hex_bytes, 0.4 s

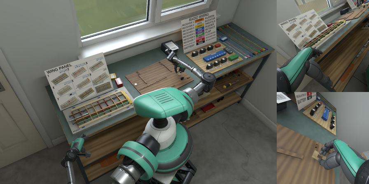R 370 1187 1287, -1 100 1, 93 1 38, 14, tips 16 34 123, 23 61 124, 6 65 125, -10 42 58, -22 41 53. L -278 1233 628, 23 94 27, 10 26 -96, 96, tips 15 12 123, 21 -106 124, 4 -106 125, -13 -107 122, -28 -104 102. Base. Camera 2106, 3 75 66, 100 -4 0

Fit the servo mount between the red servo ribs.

7BE63E74A8038196DAFFF80080080080080080080080080080A8057F17FE8087F3800800800800800800000800800800800800800800800800800800800800800800800800800
